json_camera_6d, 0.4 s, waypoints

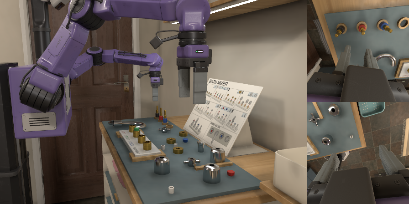R 94 -16 680, 1 98 17, 22 17 -96, 94. L 10 -20 1546, 1 99 16, 3 16 -99, 33. Base. Camera 395, -1 -98 -17
{"right": {"position": [0.094, -0.016, 0.680], "rotation": [0.975, -0.050, 0.216, 0.222, 0.167, -0.961], "gripper": 0.094}, "left": {"position": [0.010, -0.020, 1.546], "rotation": [1.000, -0.014, 0.025, 0.027, 0.162, -0.986], "gripper": 0.033}, "base": [0.000, 0.000, 0.000]}

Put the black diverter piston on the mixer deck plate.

{"right": {"position": [0.095, -0.016, 0.680], "rotation": [0.975, -0.049, 0.217, 0.222, 0.167, -0.961], "gripper": 0.094}, "left": {"position": [0.023, -0.001, 1.610], "rotation": [0.999, -0.019, 0.026, 0.029, 0.170, -0.985], "gripper": 0.033}, "base": [0.000, 0.000, 0.000]}
